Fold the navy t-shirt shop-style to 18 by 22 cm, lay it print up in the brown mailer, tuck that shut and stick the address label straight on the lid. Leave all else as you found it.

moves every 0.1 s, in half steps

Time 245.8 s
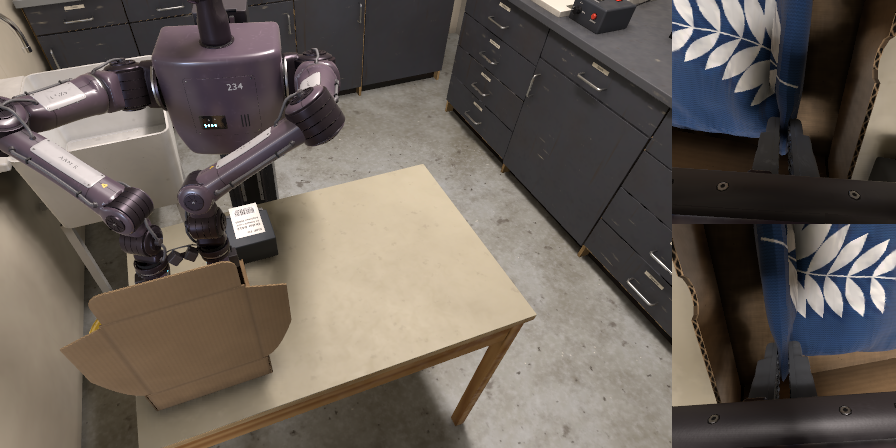C548 R401730393506598484533483407008e338625432 L432730405506598483466518593007e488622435

R499496511500500500510 L499496511500500500511
hold
hold
hold
hold
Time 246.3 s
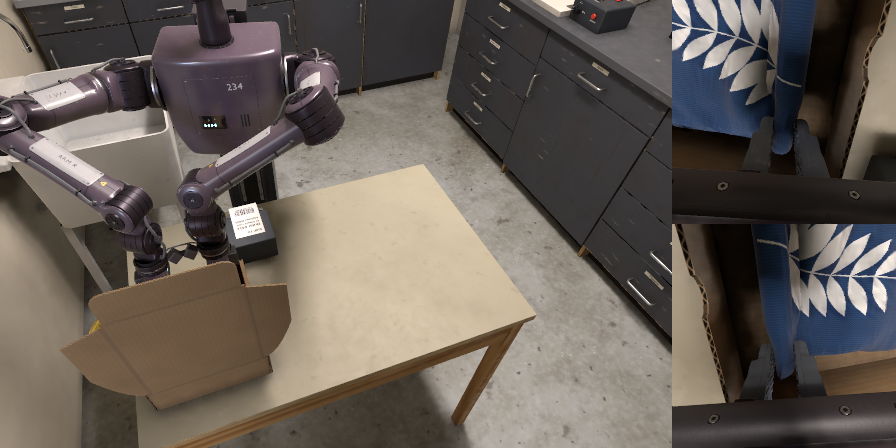C548 R401729394506598484533483407018e337625432 L432729406506598483466518593018e488622435

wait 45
R502498503500500500508 L501498502500500500508
hold
hold
L502500503
hold
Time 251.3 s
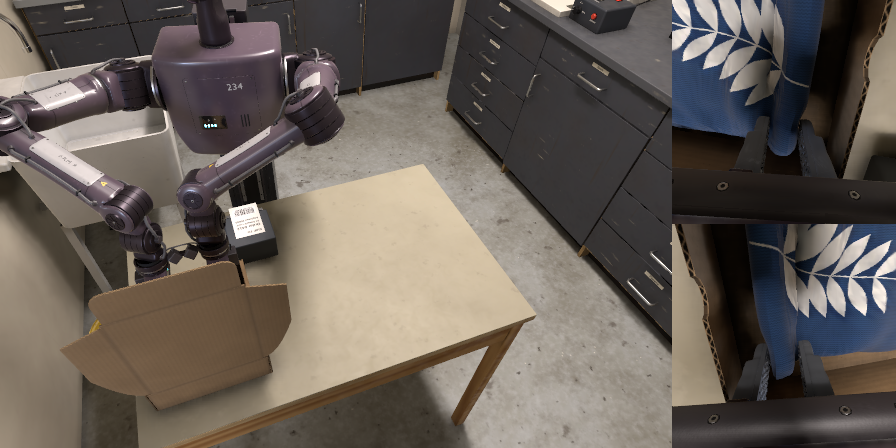C548 R401729395506598484533483407026e337625432 L432730406506598484466517593026e488622435

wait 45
L500498503
R500496503 L501496504
R499492506 L501492507
R497484510501500502500 L499482508501500502500
R497476512504500502500 L499474511504500502500
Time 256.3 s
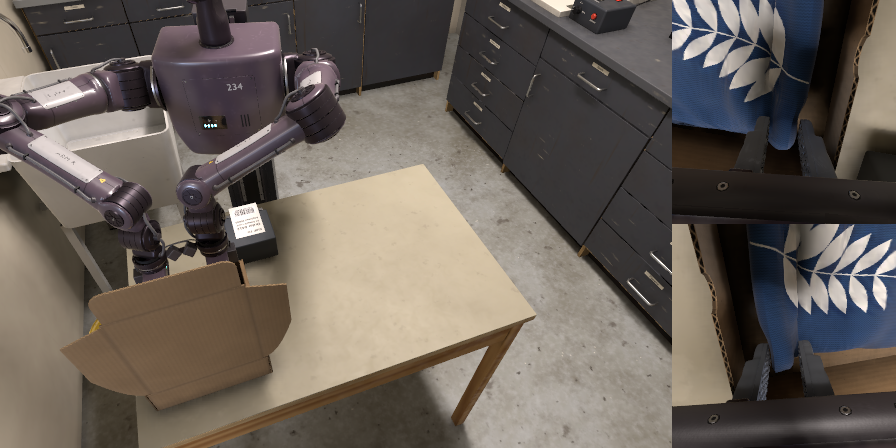C548 R400727396505599485534484407026e336625433 L432727407505599484466517593026e489621436

R500468510 L499470511
R501462507503500500503 L499464508504500502500
R502450503 L501452502e506472511
R502442499503500500504e500470510 L503444498501500502504
R500446497501498494500 L503448500499500506500
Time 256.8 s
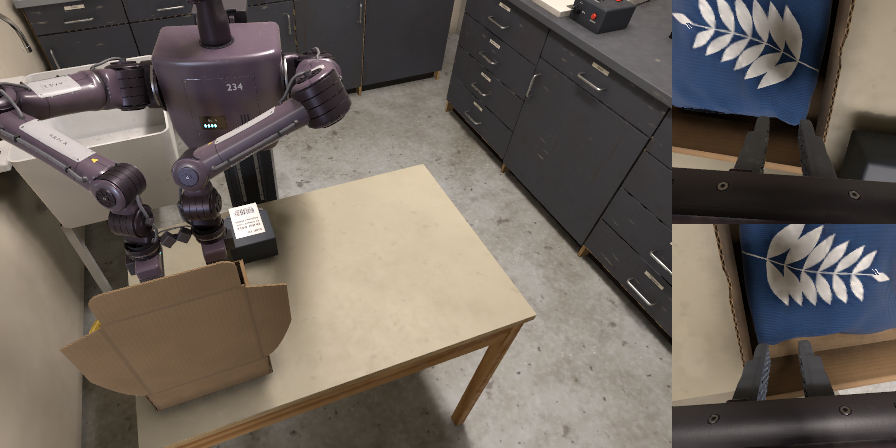C548 R400715396506599487534486407026e335619436 L431715408504599487466514593026e492614438

R499454496498498488508 L506456501499500511508
R493450488499500483500 L514450499499502518500
R487442480500498477500 L523440497499502524500
R484448477500498474500 L529446498496502527500
R481462477501498476504 L527456499491502527504
